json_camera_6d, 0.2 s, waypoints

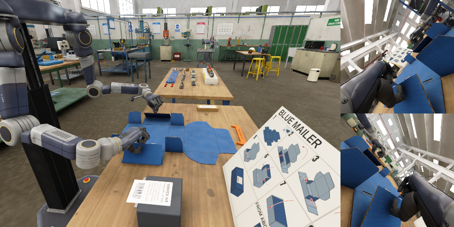R -103 125 700, 57 49 66, 33 -87 37, 12, tips 21 28 107, 17 67 108, 6 43 74, -10 40 67, -21 39 59. L -72 -5 985, 48 86 -17, -19 29 94, 12, tips 20 -29 107, 17 -68 108, 6 -43 75, -10 -40 66, -22 -39 60. Base. Camera 1262, 0 -91 -41
{"right": {"position": [-0.103, 0.125, 0.700], "rotation": [-0.754, -0.011, 0.657, 0.332, -0.869, 0.367], "gripper": 0.012, "thumb": [0.021, 0.028, 0.107], "index": [0.017, 0.067, 0.108], "middle": [0.006, 0.043, 0.074], "ring": [-0.010, 0.040, 0.067], "little": [-0.021, 0.039, 0.059]}, "left": {"position": [-0.072, -0.005, 0.985], "rotation": [-0.858, 0.414, -0.304, -0.195, 0.286, 0.938], "gripper": 0.012, "thumb": [0.020, -0.029, 0.107], "index": [0.017, -0.068, 0.108], "middle": [0.006, -0.043, 0.075], "ring": [-0.010, -0.040, 0.066], "little": [-0.022, -0.039, 0.060]}, "base": [0.000, 0.000, 0.000]}

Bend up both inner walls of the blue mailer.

{"right": {"position": [-0.102, 0.130, 0.711], "rotation": [-0.753, -0.010, 0.658, 0.331, -0.870, 0.366], "gripper": 0.014, "thumb": [0.019, 0.025, 0.109], "index": [0.017, 0.066, 0.108], "middle": [0.006, 0.044, 0.074], "ring": [-0.010, 0.041, 0.066], "little": [-0.021, 0.039, 0.060]}, "left": {"position": [-0.073, 0.007, 0.983], "rotation": [-0.857, 0.415, -0.305, -0.194, 0.288, 0.938], "gripper": 0.015, "thumb": [0.018, -0.025, 0.108], "index": [0.017, -0.067, 0.108], "middle": [0.006, -0.044, 0.074], "ring": [-0.010, -0.040, 0.066], "little": [-0.021, -0.039, 0.060]}, "base": [0.000, 0.000, 0.000]}
